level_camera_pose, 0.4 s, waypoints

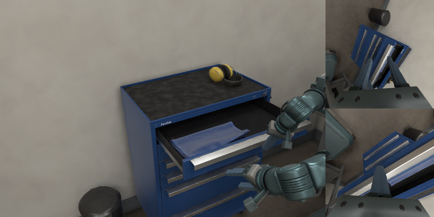R 357 645 855, -19 89 42, -94 -29 20, 0. L 183 580 617, -33 61 72, -68 -68 27, 45. Camera 1568, -3 47 88, 100 6 0
R589661464481589542406471520000 L546645404467561572432432527045

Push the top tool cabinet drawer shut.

R585661473481589542407470520000 L546645404467561572433431528044
